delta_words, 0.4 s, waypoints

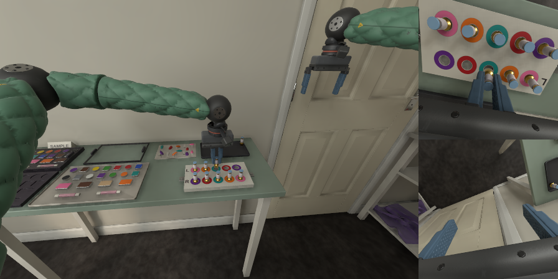R 429 137 622, 0 100 0, -100 0 7, 110. L 28 373 492, 0 100 0, -100 0 -9, 14. Camera 433, 0 49 87, 100 0 0

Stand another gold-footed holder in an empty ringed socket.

R up 1 near 1 L down 8 tipaway 0 close 5
